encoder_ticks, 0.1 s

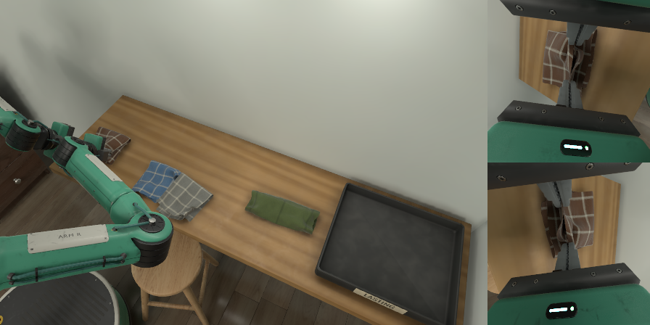R joints 61 34 -87 116 -151 68 161, 562 -38 39, 56 28 -78, 76 20 62, 2. L joints 74 30 -103 119 27 -79 17, 543 49 40, 63 -9 -77, -78 -12 -62, 2. Torso joints 682. Base. Camera 234 -809 927, 50 33 -80, 55 -83 0
2747,2439,1061,3372,334,2820,3885,2,2888,2384,879,3405,2355,1147,2237,2,682,0,0,2048

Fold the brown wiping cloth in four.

2744,2438,1061,3368,331,2822,3884,0,2887,2383,877,3403,2356,1146,2235,0,683,0,0,2048
